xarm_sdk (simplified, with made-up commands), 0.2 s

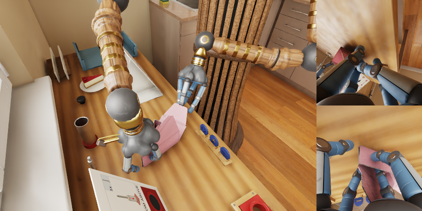R 755 -87 55, -17 4 -98, -98 13 18, 73, tips 0 -60 179, 18 0 179, -1 33 190, -23 2 181. L 456 -51 48, 59 -5 -81, -80 11 -59, 0, tips 0 -28 160, 24 -5 188, -1 -36 190, -32 -4 190. Base. Camera 1064 135 646, -64 -34 -69, -44 90 -4
right.set_servo_cartesian([754.7, -87.0, 55.0, 169.7, 0.7, -97.7])
right.set_gripper_position(317)
right.move_thumb(0.0, -59.7, 179.2)
right.move_index(18.4, 0.0, 179.4)
right.move_middle(-1.0, 32.8, 189.5)
right.move_ring(-22.7, 1.5, 181.3)
left.set_servo_cartesian([456.0, -50.8, 48.3, -143.8, 1.7, -96.9])
left.set_gripper_position(0)
left.move_thumb(0.0, -27.5, 160.1)
left.move_index(24.0, -5.1, 188.1)
left.move_middle(-0.7, -36.2, 190.2)
left.move_ring(-31.9, -3.6, 189.6)
base.move(0.0, 0.0, 0.0)

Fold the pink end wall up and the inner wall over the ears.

right.set_servo_cartesian([754.5, -87.1, 54.8, 169.7, 0.7, -97.7])
right.set_gripper_position(314)
right.move_thumb(0.0, -59.5, 179.2)
right.move_index(10.6, 0.1, 175.5)
right.move_middle(-1.0, 33.1, 189.1)
right.move_ring(-14.7, 0.7, 177.9)
left.set_servo_cartesian([468.1, -52.2, 64.7, -143.7, 1.7, -96.9])
left.move_thumb(0.0, -28.4, 159.5)
left.move_index(31.9, -5.1, 189.4)
left.move_middle(-0.7, -34.4, 190.0)
left.move_ring(-31.7, -4.2, 189.6)
